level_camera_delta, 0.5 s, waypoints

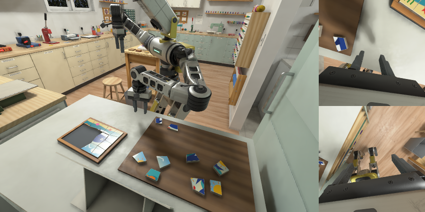R -250 214 989, 0 100 0, -46 0 89, 110. L -84 446 625, 0 100 0, -97 0 26, 45. Base. Camera 510, 2 55 83, 100 -4 0

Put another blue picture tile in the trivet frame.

R500500499 L500500500 B500500582
